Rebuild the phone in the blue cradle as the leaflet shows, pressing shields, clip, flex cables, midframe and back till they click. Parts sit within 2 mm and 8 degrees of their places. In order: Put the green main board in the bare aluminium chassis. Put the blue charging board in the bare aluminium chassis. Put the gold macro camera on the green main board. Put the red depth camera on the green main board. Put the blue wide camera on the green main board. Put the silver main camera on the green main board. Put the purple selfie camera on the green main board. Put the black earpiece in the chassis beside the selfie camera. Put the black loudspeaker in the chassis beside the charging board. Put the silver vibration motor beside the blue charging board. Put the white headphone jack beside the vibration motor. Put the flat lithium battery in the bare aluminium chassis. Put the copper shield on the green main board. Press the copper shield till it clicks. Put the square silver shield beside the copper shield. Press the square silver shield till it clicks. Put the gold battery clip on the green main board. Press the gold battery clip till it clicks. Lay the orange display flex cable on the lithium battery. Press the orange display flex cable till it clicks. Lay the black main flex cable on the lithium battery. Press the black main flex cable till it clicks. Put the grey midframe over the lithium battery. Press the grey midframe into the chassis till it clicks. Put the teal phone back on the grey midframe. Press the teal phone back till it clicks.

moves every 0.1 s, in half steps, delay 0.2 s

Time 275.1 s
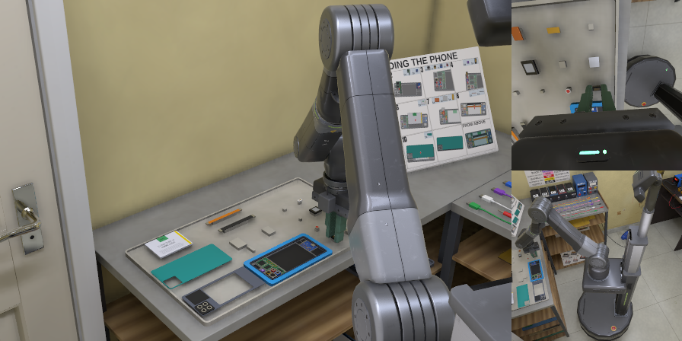C529 R551715558500600500565500424015e545583502

R488482491
R474480484
R449484470
R427488457
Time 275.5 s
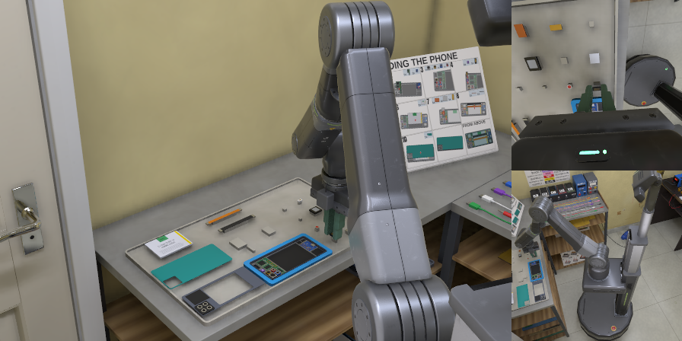C529 R549713556500600500565500424015e544581500

R416492451
R413496447
R413498447
R412502449
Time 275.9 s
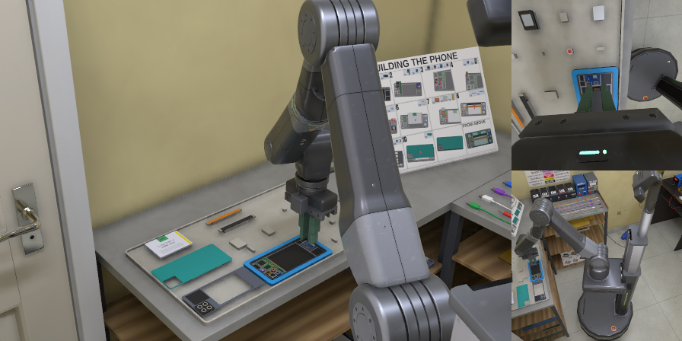C529 R531710546500600500565500424015e534576492

R414504450
R422508453
R443514465
R466518478
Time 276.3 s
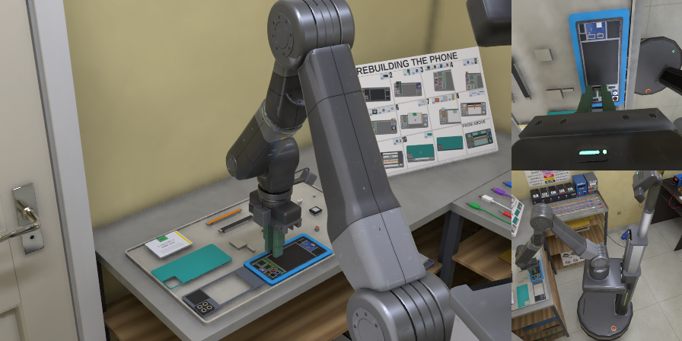C529 R512712535500600500565500424015e523575485

R487510491
R498502495
R503498497500502500500
hold
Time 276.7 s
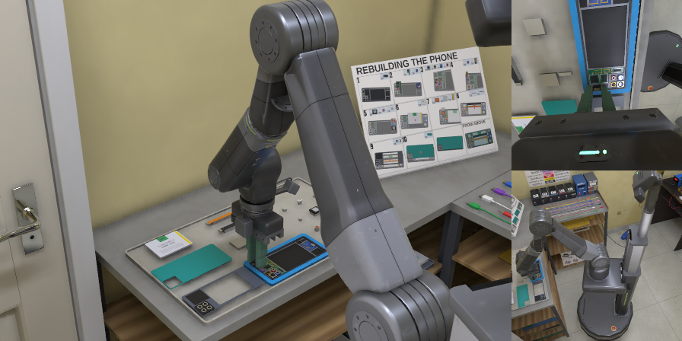C529 R508714532500600500565500424015e520577485

R500500500
R500500500
hold
hold
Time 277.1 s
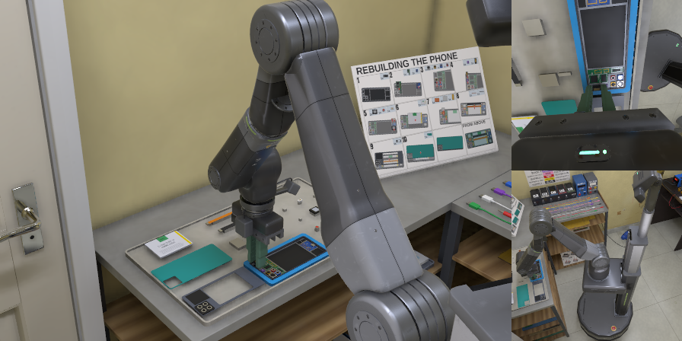C529 R508714532500600500564500423015e520577485

hold
hold
R503498499
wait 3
R501502498
R501506498
R501506498
R501504498500498500506
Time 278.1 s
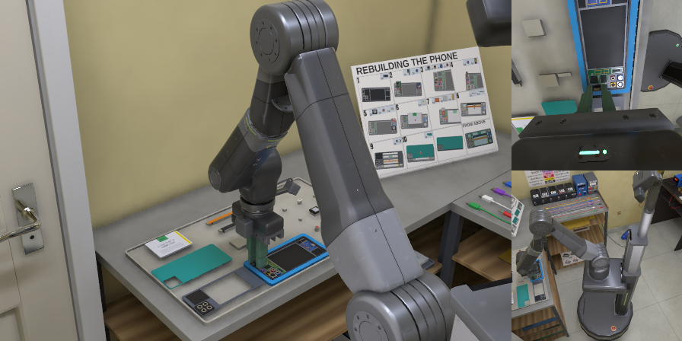C529 R508715532500600500564500423015e520577485

hold
hold
hold
hold
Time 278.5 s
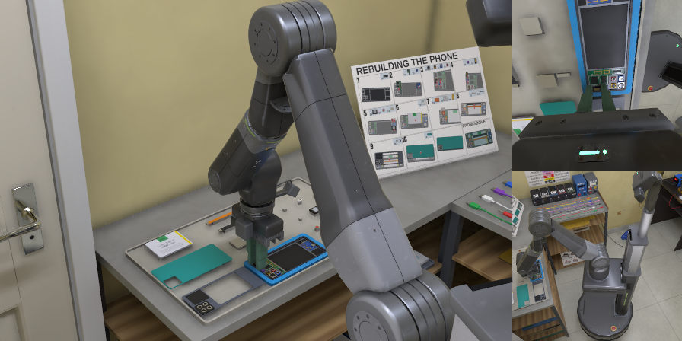C529 R508716532500600500565500424016e519578486

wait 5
R501494498
R502488501
R509484510
R520484525499502502508
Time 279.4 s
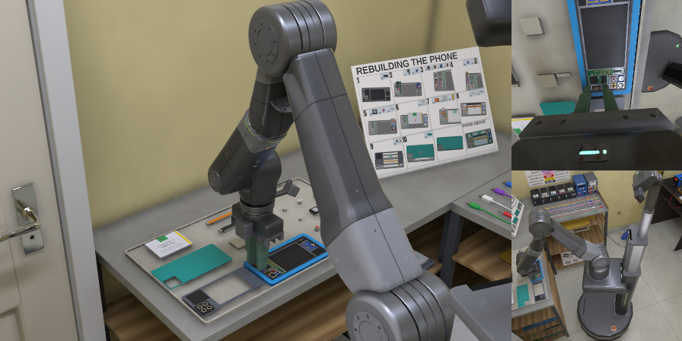C529 R508715532500600500565500424021e520577485

R536486550
R549490573500500500500
R557494584
R560494588
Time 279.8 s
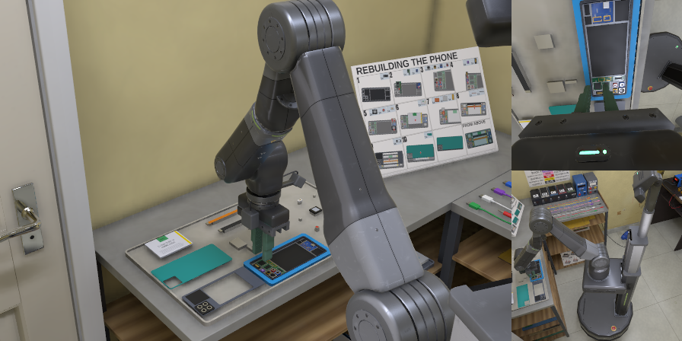C529 R513712541500600500564500423021e525578490

R560496588
R560498588
R560500588
R560500588
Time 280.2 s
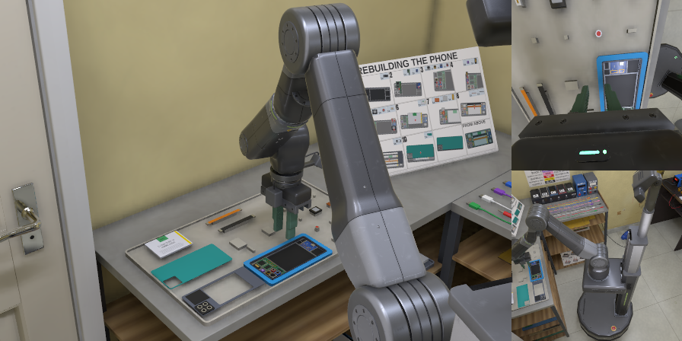C529 R524711558500600499565500424029e531582498

R557502584
R553504578
R540504558
R523506535
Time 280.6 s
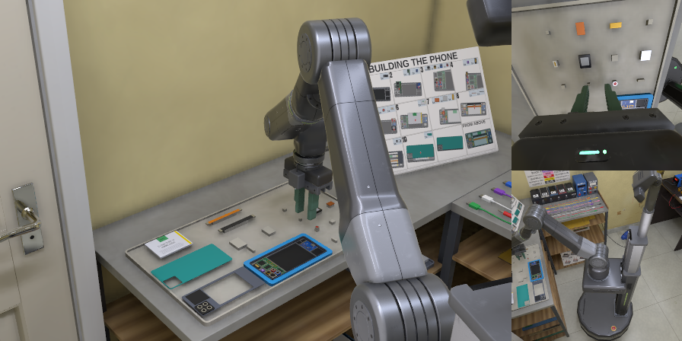C529 R539712580500600499565500424029e539594511

R509502514
hold
hold
hold
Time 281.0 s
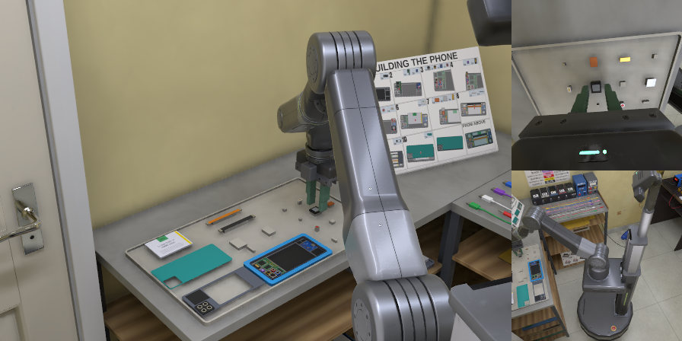C529 R543713587500600499565500424029e541597514

hold
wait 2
R497498497
hold
hold
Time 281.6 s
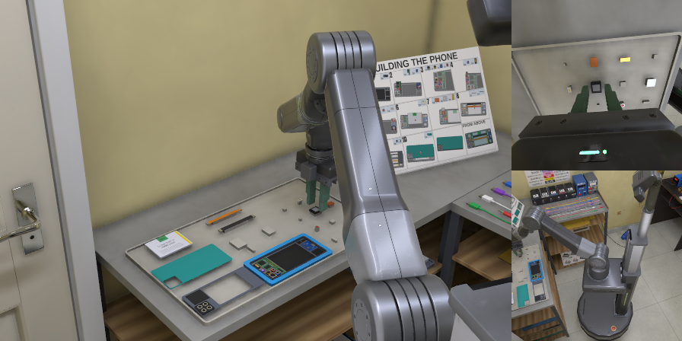C529 R543713587500600500565500424029e541597514

hold
R499506497
R496512499
R496512499
R498506499
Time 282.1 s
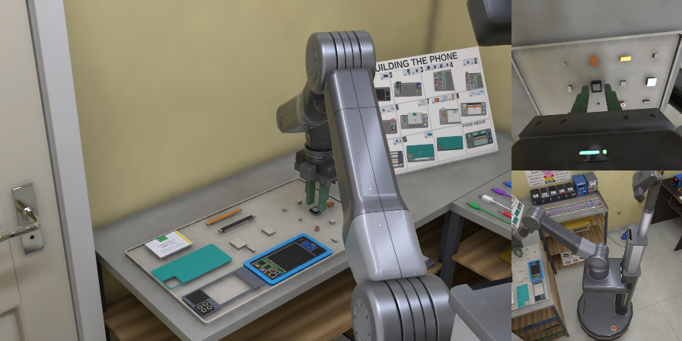C529 R543714587500600500565500424029e541598514

hold
hold
R501498498502500501489
hold
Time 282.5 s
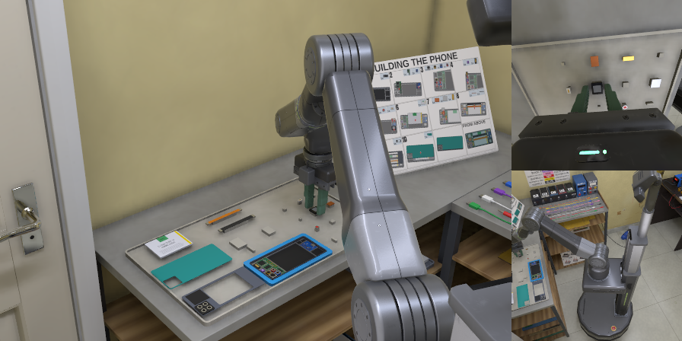C529 R542715587500600500565500424029e540598515

hold
R499498497
hold
hold
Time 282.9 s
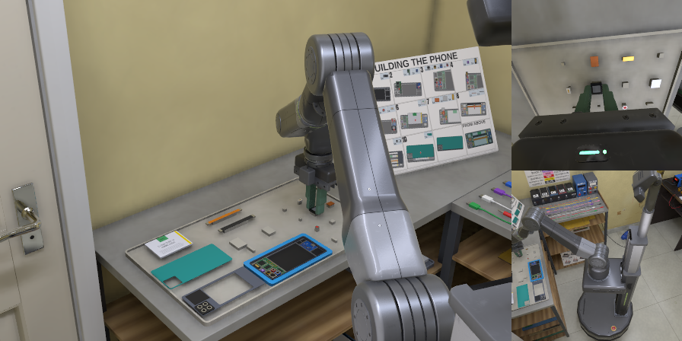C529 R542715587500600500565501424020e541598514

hold
R501492498
R500486496
R499482485
R498482467
R497484437
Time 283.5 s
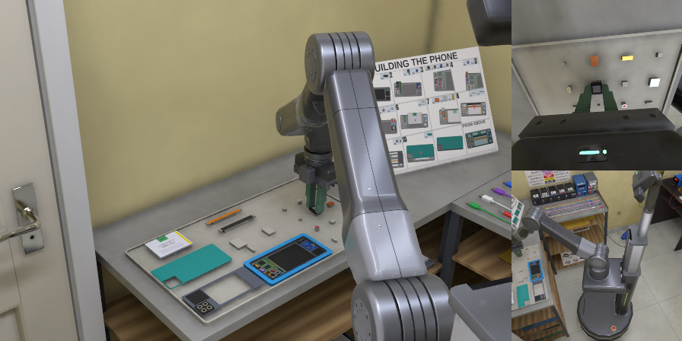C529 R542714586500600500565501424020e541597514

R496486411
R497492398498500499500
R495498395
R495504397
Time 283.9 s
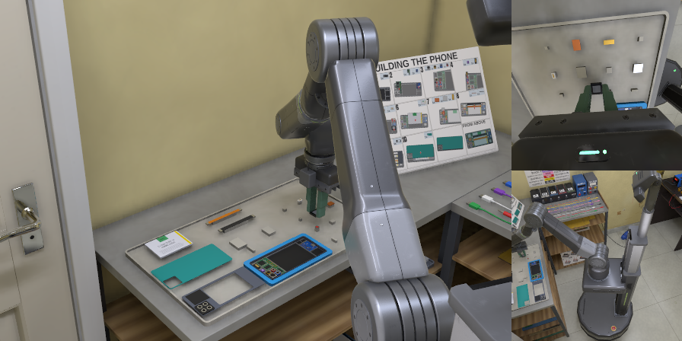C529 R542711574500600501565501424020e540588506

R495508402
R496514426
R498516456
R501510481
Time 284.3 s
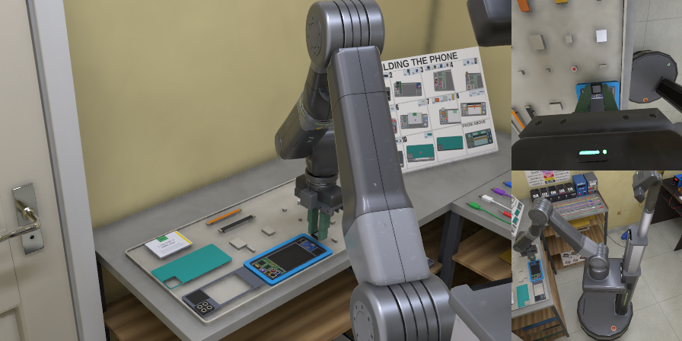C529 R541712550500600500564500424020e539578495

hold
R501498498
hold
hold
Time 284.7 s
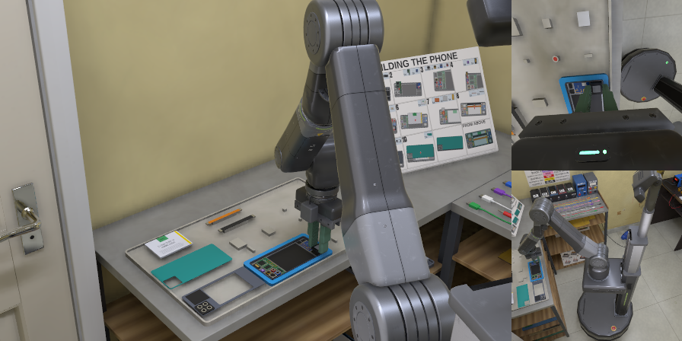C529 R541714546500600500564500424020e539578495

R498504499
R498506499
R498506499
R501504498503500499506
hold
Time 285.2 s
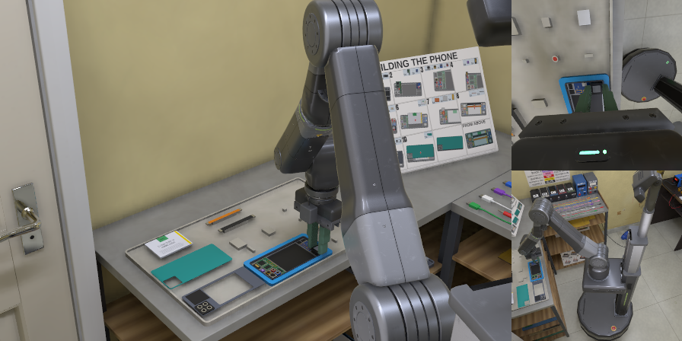C529 R541715546500600500564500424020e538579496

R499498497500500500500
hold
R501500498
hold
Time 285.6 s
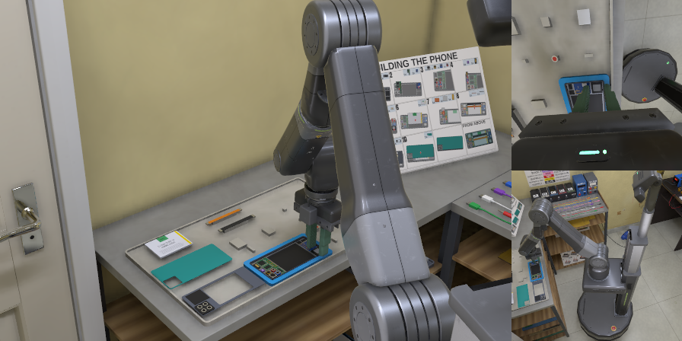C529 R541715546500600500565500424026e538579496

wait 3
R501494498
R501488498500502500500
R501484503500510500500
R501482509500522500493
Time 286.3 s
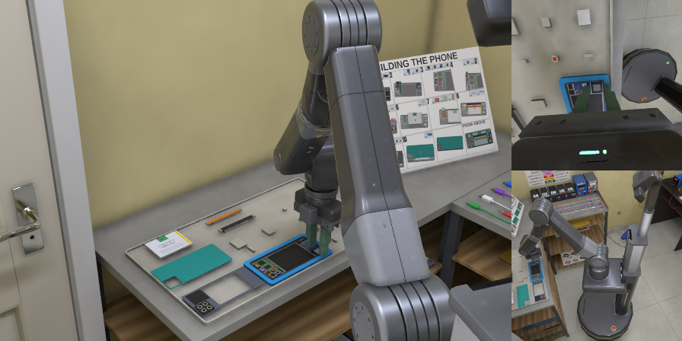C529 R541715546500600500564500423026e538579496

R503484520500542500500
R504488527500560500500
R505494532500572500500
R505496532500574500500
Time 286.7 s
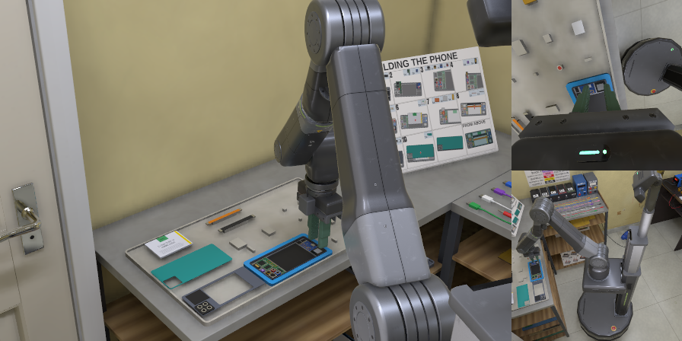C529 R541711550500600500538500408022e539578495

R505498532500574500500
R505498532500576500500
R504498534502576501500
R505500532500574500500
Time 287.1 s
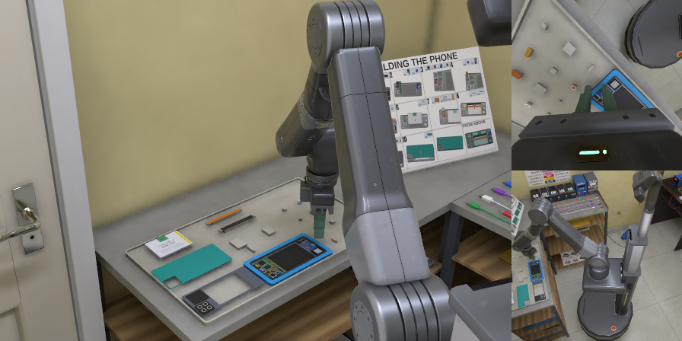C529 R542711557500600499490499401019e540580498

R505502532500572500500
R506504530500568500500
R505506521500552500500
R501506513500532500500
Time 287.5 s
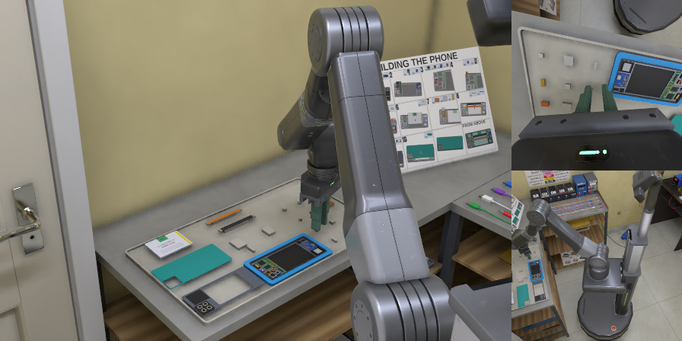C529 R543712565500600499434499425019e541585503

R500504504
hold
R499498497503500499500
R499498497
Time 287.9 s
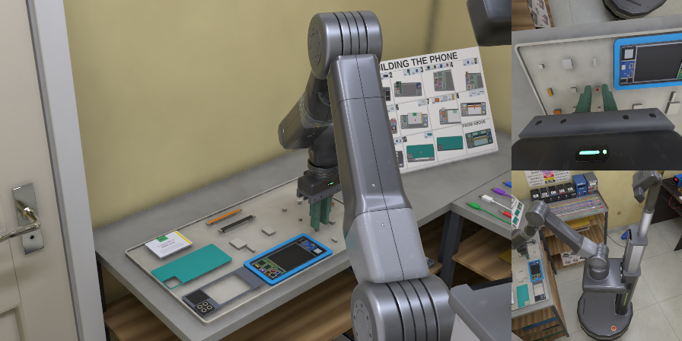C529 R543713567500600499424499435019e541586505

R499498497500500500500
hold
hold
hold
